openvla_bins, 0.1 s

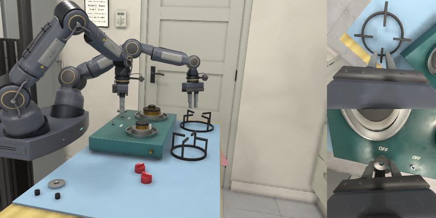R -193 -1 1208, -5 97 24, 18 24 -95, 44. L 155 -18 1356, 2 99 12, -86 8 -51, 23. Base. Camera 1274, 5 -97 -24

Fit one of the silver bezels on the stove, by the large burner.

128 129 129 128 128 128 80 128 128 128 128 128 128 53 128 128 128
